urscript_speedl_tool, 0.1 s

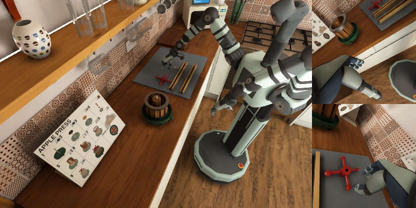R 71 833 1107, -3 100 -5, -98 -4 -21, 21, tips 13 16 104, 12 62 105, 6 37 62, -9 34 55. L 375 781 636, 39 92 9, 91 -37 -17, 81, tips 13 10 103, 18 -89 104, 3 -89 105, -11 -90 102. Base. Camera 941, -1 75 66, 100 1 0

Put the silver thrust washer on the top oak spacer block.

speedl(in_tool([-0.168, -0.169, 0.039, -0.02, 0.03, 0.19]), a=5) # right
rq_move(189) # right
set_thumb([0.000, 0.000, 0.000]) # right
set_index([0.000, 0.000, 0.000]) # right
set_middle([0.000, 0.000, 0.000]) # right
set_ring([0.000, 0.000, 0.000]) # right
speedl(in_tool([0.000, 0.000, 0.000, 0.00, 0.00, 0.00]), a=5) # left
rq_move(0) # left
set_thumb([0.000, 0.000, 0.000]) # left
set_index([0.000, 0.000, 0.000]) # left
set_middle([0.000, 0.000, 0.000]) # left
set_ring([0.000, 0.000, 0.000]) # left
set_base([0.000, 0.000, 0.00])
